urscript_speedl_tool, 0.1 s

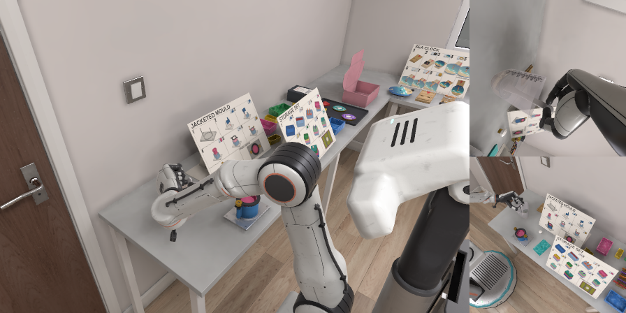R -156 732 923, 52 34 78, -83 0 55, 0, tips 24 50 155, 26 80 157, 9 64 89, -14 61 80, -32 60 72. Base. Camera 879, 0 56 83, 100 -1 0

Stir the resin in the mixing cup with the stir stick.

speedl(in_tool([0.000, 0.087, 0.006, 0.00, 0.00, 0.00]), a=5)
rq_move(255)
set_thumb([0.000, 0.000, 0.000])
set_index([0.000, 0.000, 0.000])
set_middle([0.000, 0.000, 0.000])
set_ring([0.000, 0.000, 0.000])
set_little([0.000, 0.000, 0.000])
set_base([0.000, 0.000, 0.00])
